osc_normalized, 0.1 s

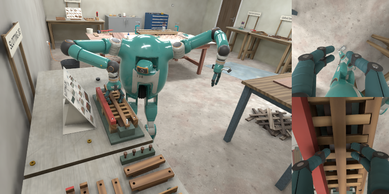R 342 -218 106, -1 3 -100, -33 94 3, 46, tips 0 -32 145, 12 32 147, -12 32 147. L 259 469 213, 0 0 -100, 76 -65 0, 25, tips 0 22 146, 12 -21 147, -12 -21 146. Base. Camera 1322 -159 721, -85 12 -51, 10 99 8

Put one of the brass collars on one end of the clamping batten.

[-0.001, -0.003, 0.007, 0.000, 0.000, 0.000, 0.27, 0.000, 0.000, 0.000, 0.000, 0.000, 0.000, 0.000, 0.000, 0.000, 0.000, 0.000, 0.000, 0.000, 0.000, 0.000, 0.60, 0.000, 0.000, 0.000, 0.000, 0.000, 0.000, 0.000, 0.000, 0.000, 0.000, 0.000, 0.000]
